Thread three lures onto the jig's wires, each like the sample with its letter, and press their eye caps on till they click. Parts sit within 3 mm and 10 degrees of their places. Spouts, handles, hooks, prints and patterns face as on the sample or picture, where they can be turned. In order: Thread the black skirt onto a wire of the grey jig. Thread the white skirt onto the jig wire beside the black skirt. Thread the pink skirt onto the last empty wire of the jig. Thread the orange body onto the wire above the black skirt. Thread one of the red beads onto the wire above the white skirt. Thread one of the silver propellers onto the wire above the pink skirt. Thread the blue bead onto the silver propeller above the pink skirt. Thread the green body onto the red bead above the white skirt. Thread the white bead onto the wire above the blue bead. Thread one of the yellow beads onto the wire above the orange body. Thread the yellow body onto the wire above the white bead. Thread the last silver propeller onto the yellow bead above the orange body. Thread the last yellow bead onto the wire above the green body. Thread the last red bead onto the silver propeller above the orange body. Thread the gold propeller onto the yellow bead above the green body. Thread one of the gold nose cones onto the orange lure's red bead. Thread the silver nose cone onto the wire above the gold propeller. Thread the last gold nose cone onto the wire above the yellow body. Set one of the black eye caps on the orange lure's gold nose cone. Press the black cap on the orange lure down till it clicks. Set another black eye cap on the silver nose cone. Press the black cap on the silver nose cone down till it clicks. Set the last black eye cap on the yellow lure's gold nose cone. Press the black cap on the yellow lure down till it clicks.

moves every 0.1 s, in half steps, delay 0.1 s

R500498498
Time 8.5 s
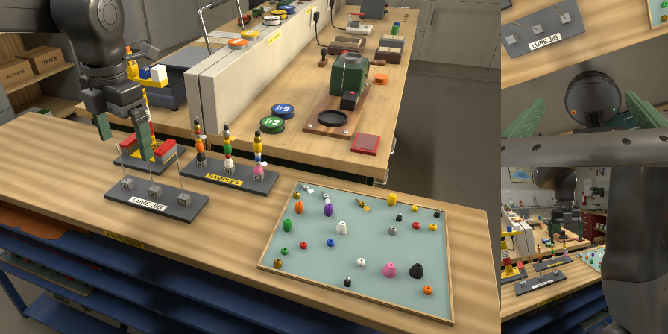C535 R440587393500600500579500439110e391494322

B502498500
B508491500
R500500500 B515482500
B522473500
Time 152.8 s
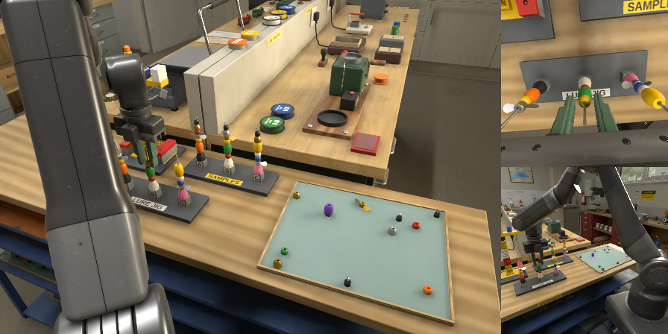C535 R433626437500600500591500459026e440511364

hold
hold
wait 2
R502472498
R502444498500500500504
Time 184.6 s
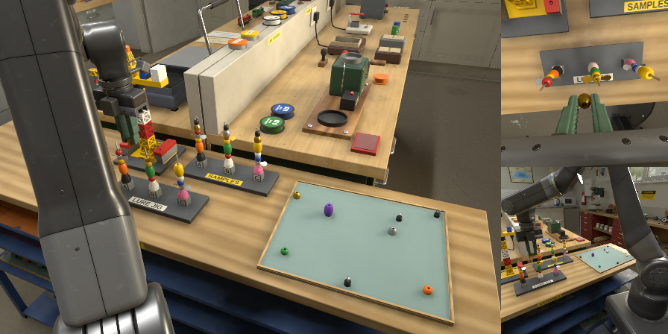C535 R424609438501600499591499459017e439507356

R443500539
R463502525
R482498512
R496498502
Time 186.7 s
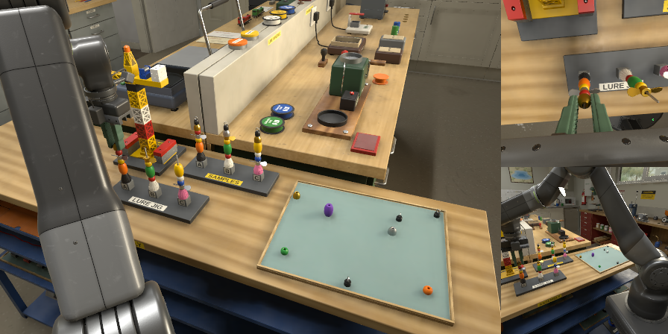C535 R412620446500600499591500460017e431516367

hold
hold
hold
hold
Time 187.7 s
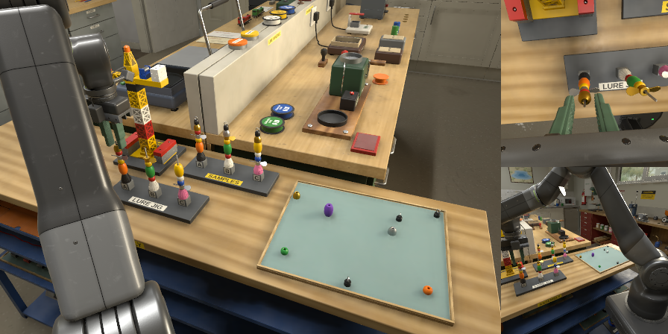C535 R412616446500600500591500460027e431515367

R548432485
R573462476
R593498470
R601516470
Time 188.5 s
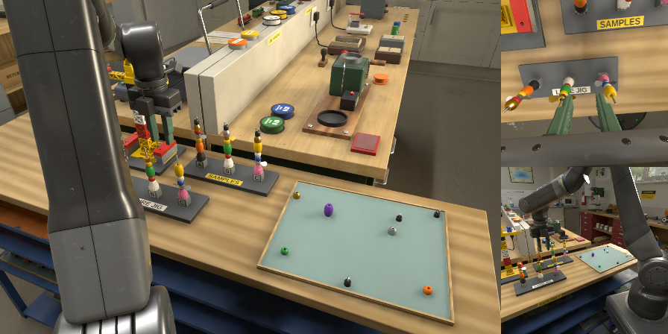C535 R447611436500600499591500460031e447505357

R599524470
R601524468
R601522468
R599522468
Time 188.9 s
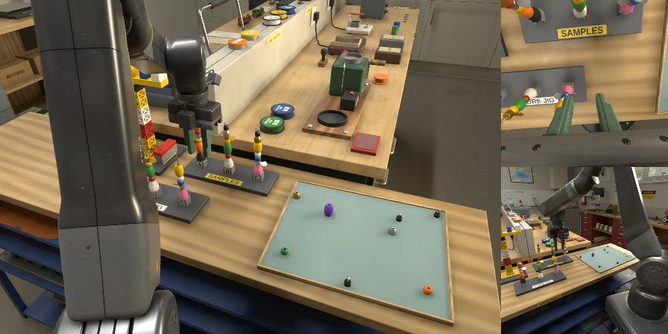C535 R470616430500600499591500460031e456504356

R599524468
R601524468
R601522470
R599522468
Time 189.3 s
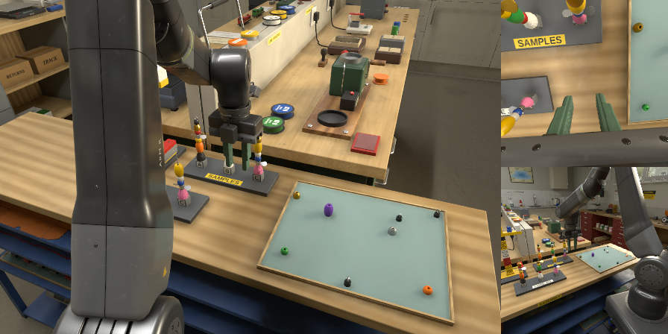C535 R492622424500600500591500460031e465505356

R599524468
R599524468
R599522470
R599522470
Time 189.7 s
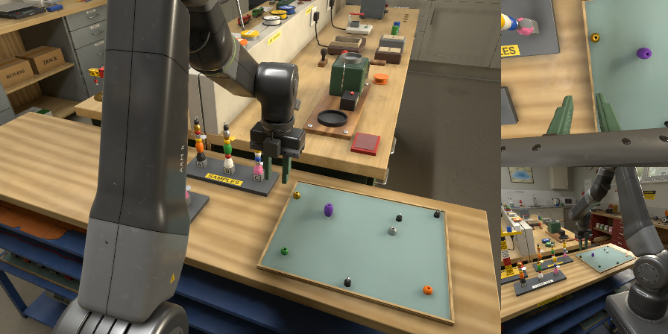C535 R514627417500600499591500460031e476507358

R599524468
R599524468
R597522468
R597522470
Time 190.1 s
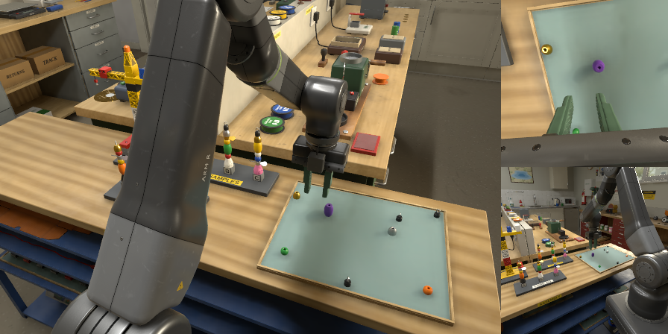C535 R537633411500600500591500460031e488511360

R599524470
R599524470
R597522470
R593522470
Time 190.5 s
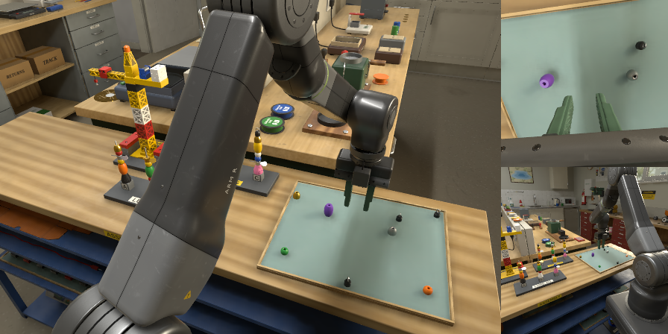C535 R556638405500600499591500460031e502518362

R587520472
R566516479
R542510485
R520502494
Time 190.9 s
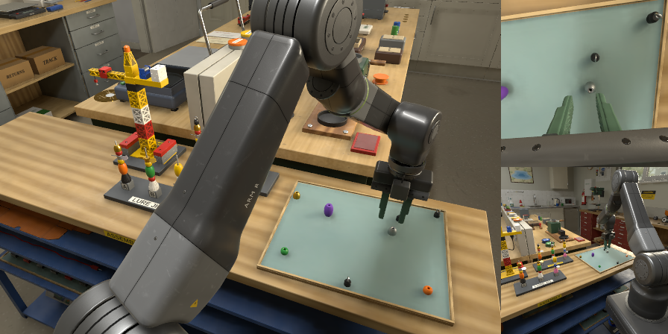C535 R576643399500600500591500459031e514525361

hold
R498498500
hold
hold
hold
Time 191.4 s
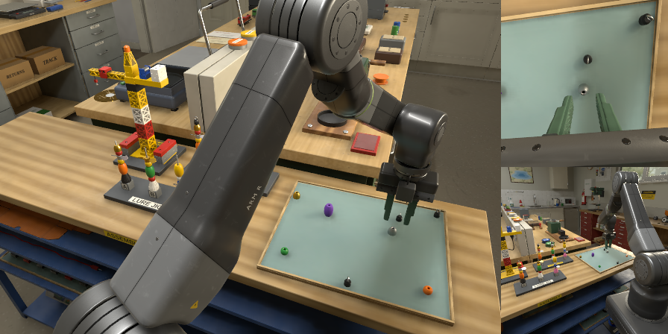C535 R578643399500600499591500459031e516526361

R496498500
hold
hold
R498498500
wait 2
R498524498
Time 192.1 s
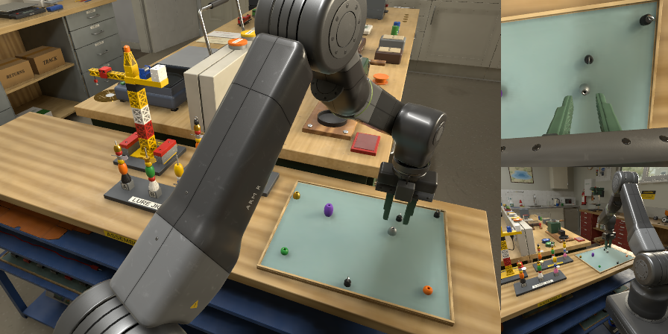C535 R577643399500600499591500459031e515526361

R498548500
R498548500
R498532498
R498514498502500500500
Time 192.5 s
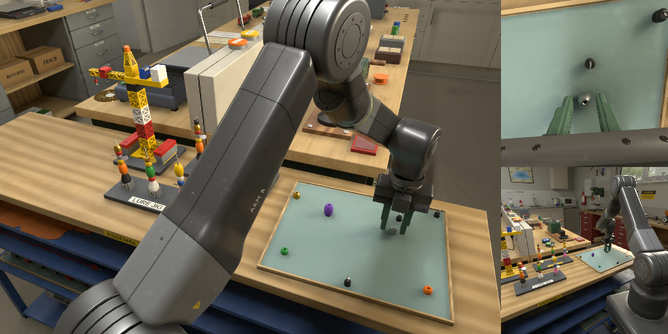C535 R577652399500600499591500460031e518530364

hold
hold
R498498498500500500482
hold
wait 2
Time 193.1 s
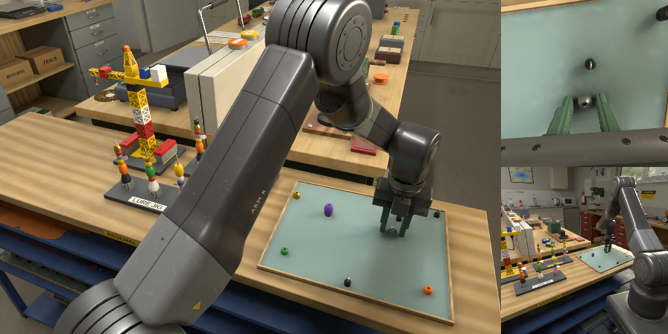C535 R577653399500600500591500460031e519531364

hold
hold
R498498500500500500494
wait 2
R484478502
R464460509
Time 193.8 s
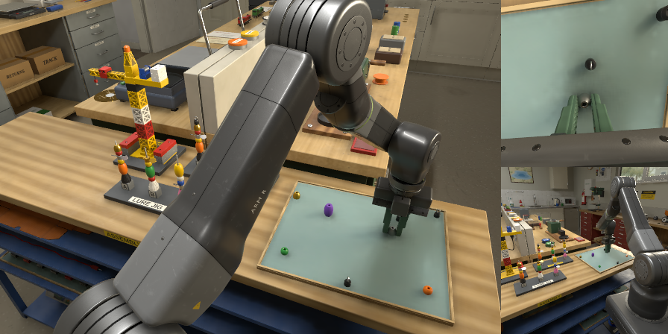C535 R577652399500600500591500459018e518531364

R434454517
R410458522
R399462526
R397464526
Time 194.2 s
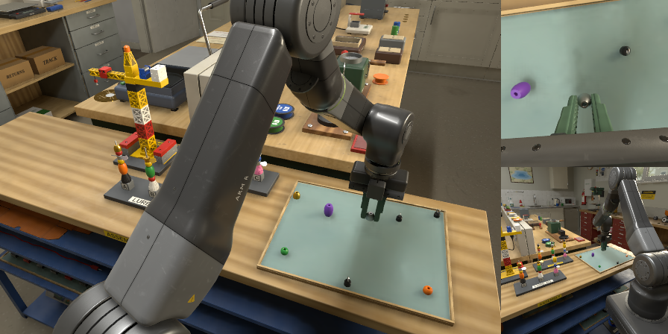C535 R561643403500600500591500460018e508522363

R397466526
R397466526
R397466526
R397466526
